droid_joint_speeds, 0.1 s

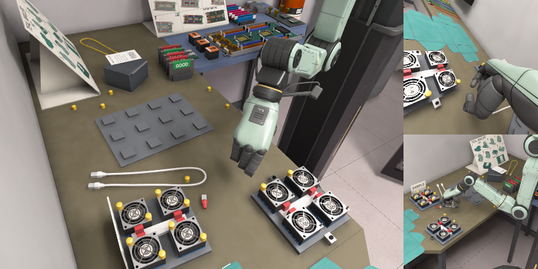R joints -13 -5 120 8 -80 -12, 500 145 83, -1 0 -100, 90 44 -1, 7, tips 22 37 129, 24 76 131, 8 52 89, -14 48 80. Torso joints 745. Base. Camera 889 398 594, -48 -55 -69, -79 61 5

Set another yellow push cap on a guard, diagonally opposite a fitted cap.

[0.03, 0.05, -0.11, -0.42, 0.17, 0.61, 0.93, 0.000, 0.000, 0.000, 0.000, 0.000, 0.000, 0.000, 0.000, 0.000, 0.000, 0.000, 0.000, 0.000, 0.000, 0.000, 0.00]
